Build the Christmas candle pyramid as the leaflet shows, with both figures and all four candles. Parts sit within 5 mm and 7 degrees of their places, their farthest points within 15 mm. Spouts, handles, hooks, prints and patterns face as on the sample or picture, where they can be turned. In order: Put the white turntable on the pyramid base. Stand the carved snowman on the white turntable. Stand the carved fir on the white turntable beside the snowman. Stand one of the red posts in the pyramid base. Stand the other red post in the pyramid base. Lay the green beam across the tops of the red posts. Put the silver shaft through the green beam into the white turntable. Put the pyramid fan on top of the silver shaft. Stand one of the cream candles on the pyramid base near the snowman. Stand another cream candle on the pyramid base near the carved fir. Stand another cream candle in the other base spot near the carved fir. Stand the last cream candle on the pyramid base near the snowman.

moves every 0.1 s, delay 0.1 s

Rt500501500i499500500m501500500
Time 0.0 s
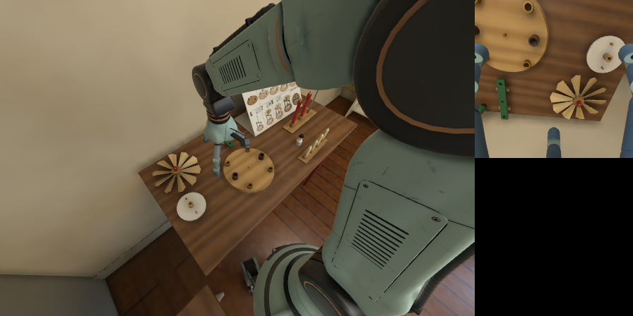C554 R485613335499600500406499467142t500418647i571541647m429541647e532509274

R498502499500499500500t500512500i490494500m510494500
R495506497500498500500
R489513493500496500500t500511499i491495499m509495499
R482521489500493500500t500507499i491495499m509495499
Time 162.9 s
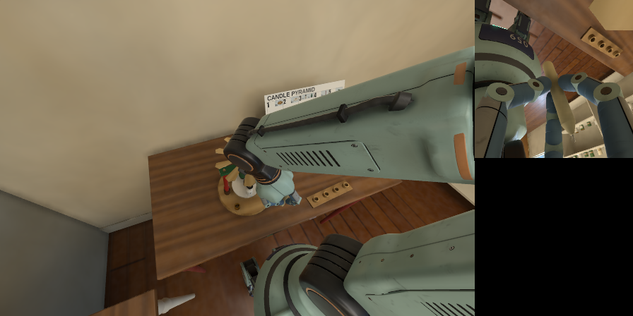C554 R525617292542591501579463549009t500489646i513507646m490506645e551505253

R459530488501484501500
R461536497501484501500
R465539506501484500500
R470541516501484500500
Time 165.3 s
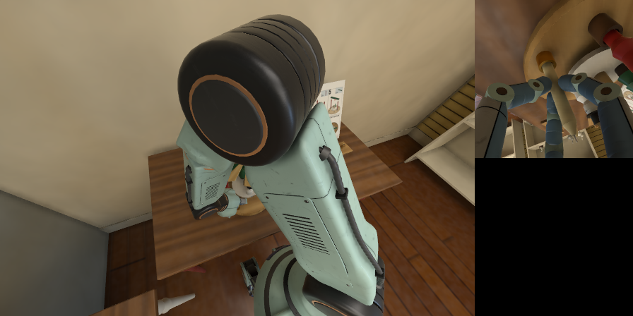C554 R496662309534589531539457582009t500489645i512508646m490507645e500524283

R501512501t501510495i482487487
R500511501t501510495
R500508501t501510495
R501506501t502510495
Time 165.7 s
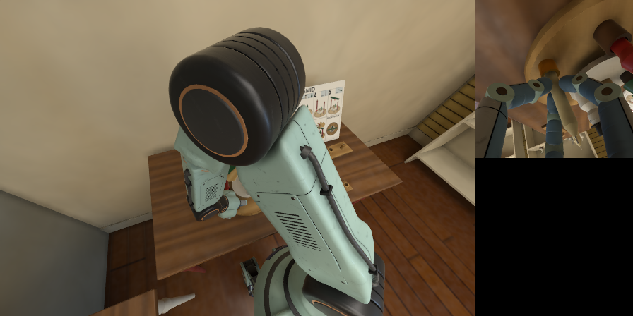C554 R496666309534589531539457582009t500490645i512508645m489507646e498526284

R501506501t501509496
Rt501508496
Rt500510495i484488490m515490490
hold
R501504501t500507497i487491493m512492493
R501503501t500502499i495497498m504498498
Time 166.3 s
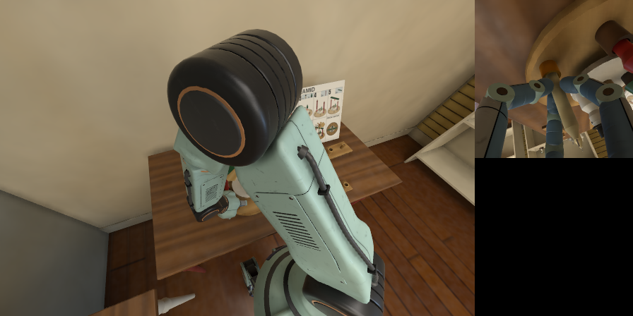C554 R497666309534589531539457582009t500491644i512510646m489507646e498526284

R501501501t500499500i501500500m499501500
R501499501t500496500i502501500m497502500
R501497501t500495500i504502500m496503500
R501495499t500479501i515508500m484509500
R499494496t500472502i520510501m480511501
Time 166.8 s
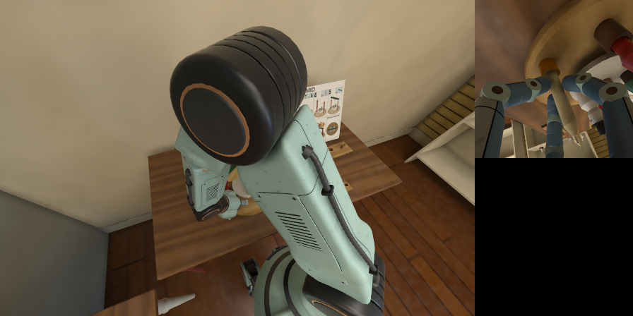C554 R497665309534589531539457582023t500483644i518512646m484511646e499525284

R496494493t500479502i515507501
R493494490m491504500
R488493487
R483490485499500500500i501500500m499500500
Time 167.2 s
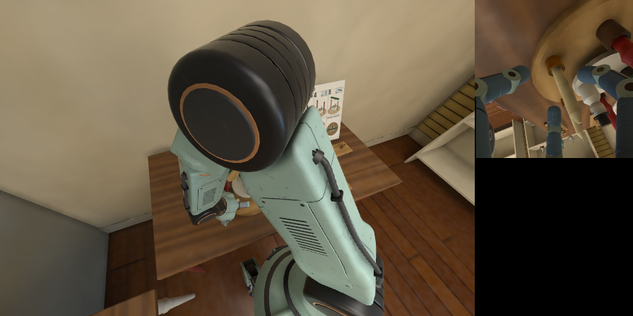C554 R494662305534589531538457582059t500462646i532519647m468519646e499523280

R477488487498500502500
R472485489496500504500
R468482491494501506500
R466480492493500507500
